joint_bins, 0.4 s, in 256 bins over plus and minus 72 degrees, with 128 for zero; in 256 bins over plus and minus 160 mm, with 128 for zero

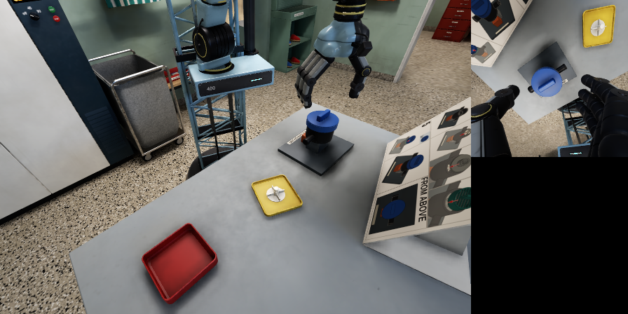R joints -22 13 -1 113 0 53 125, 579 203 218, 1 0 -100, -23 -97 0, 115, tips 0 -71 176, 30 68 178, 0 68 178, -30 68 178. Torso joints 477. Camera 1043 -196 505, -72 18 -67, 30 95 -6

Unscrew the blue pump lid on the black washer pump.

124 131 126 129 129 125 150 194 128 128 128 128 128 128 128 128 128 128 128 128 128
